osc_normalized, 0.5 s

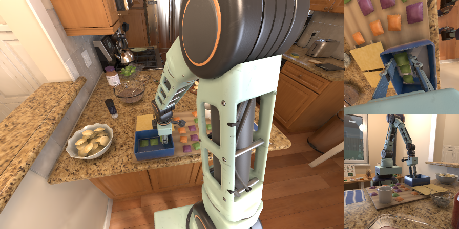R 432 95 984, 23 0 -97, -97 0 -23, 42. Base. Camera 2 122 1554, 72 -12 -68, -16 -99 0

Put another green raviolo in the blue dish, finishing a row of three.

[0.031, -0.003, -0.126, 0.000, 0.000, 0.000, 0.31, 0.000, 0.000, 0.000]
